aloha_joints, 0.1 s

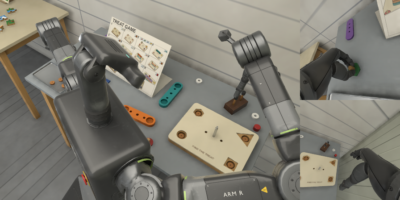R joints 115 35 -73 103 -99 101 -114, 454 -112 459, 0 0 -100, 100 0 0, 96, tips 15 -12 123, 21 106 124, 4 106 125, -13 107 122, -28 104 102. L joints 1 98 -86 54 55 28 85, 120 835 29, 0 0 -100, -74 -67 0, 10, tips 15 -32 125, 23 -56 125, 6 -58 126, -10 -40 62, -21 -40 56. Torso joints 327. Base. Camera -97 -394 1010, 35 55 -76, 85 -53 1
[0.018, 1.702, -1.503, 0.943, 0.967, 0.493, 1.488, 0.10, 0.015, -0.032, 0.125, 0.023, -0.056, 0.125, 0.006, -0.058, 0.126, -0.010, -0.040, 0.062, -0.021, -0.040, 0.056, 2.002, 0.603, -1.281, 1.790, -1.726, 1.759, -1.993, 1.00, 0.015, -0.012, 0.123, 0.021, 0.106, 0.124, 0.004, 0.106, 0.125, -0.013, 0.107, 0.122, -0.028, 0.104, 0.102, 0.327, 0.000, 0.000, 0.000]

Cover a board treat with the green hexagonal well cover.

[0.017, 1.703, -1.504, 0.943, 0.967, 0.495, 1.489, 0.00, 0.015, -0.039, 0.123, 0.023, -0.054, 0.124, 0.006, -0.053, 0.124, -0.010, -0.041, 0.059, -0.021, -0.040, 0.054, 2.003, 0.603, -1.281, 1.790, -1.726, 1.759, -1.993, 1.00, 0.015, -0.012, 0.123, 0.021, 0.106, 0.124, 0.004, 0.106, 0.125, -0.013, 0.107, 0.122, -0.028, 0.104, 0.102, 0.327, 0.000, 0.000, 0.000]
